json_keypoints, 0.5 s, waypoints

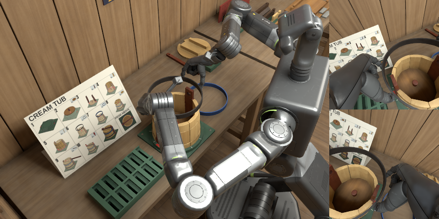R 393 -5 252, 9 32 -94, 96 -27 0, 54, tips 12 0 124, 14 94 125, 6 44 72, -10 41 63, -22 40 57. L 447 198 253, -9 -33 -94, -97 26 0, 54, tips 13 0 124, 14 -94 126, 6 -43 71, -10 -41 63, -22 -39 57. Base. Camera 29 879 1146, 33 -58 -74, -89 -45 -4
{"right": {"points": [382.4, -43.3, 365.0, 357.4, 5.2, 251.9, 428.4, -14.8, 251.7], "thumb": [12.4, 0.1, 124.4], "index": [13.8, 93.8, 125.4], "middle": [5.9, 43.7, 71.5], "ring": [-9.9, 40.9, 63.3], "little": [-21.6, 39.8, 57.5]}, "left": {"points": [457.2, 237.2, 366.1, 411.3, 207.3, 253.1, 482.5, 188.1, 253.4], "thumb": [12.5, 0.0, 124.3], "index": [13.5, -94.0, 125.6], "middle": [6.1, -43.4, 71.1], "ring": [-10.2, -40.7, 63.4], "little": [-21.6, -39.3, 57.3]}, "base": [0.0, 0.0, 0.000]}

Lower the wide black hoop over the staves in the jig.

{"right": {"points": [380.6, -45.3, 306.8, 356.6, 3.2, 193.8, 425.8, -16.1, 193.7], "thumb": [15.0, 1.5, 124.7], "index": [15.0, 92.3, 125.7], "middle": [5.9, 43.7, 70.9], "ring": [-9.9, 40.9, 62.3], "little": [-20.8, 39.5, 56.9]}, "left": {"points": [456.0, 232.4, 305.8, 410.1, 202.1, 193.4, 478.6, 183.0, 193.0], "thumb": [15.5, -2.0, 124.5], "index": [14.8, -91.6, 125.4], "middle": [6.1, -43.4, 70.8], "ring": [-10.5, -40.9, 63.4], "little": [-20.7, -39.3, 56.7]}}
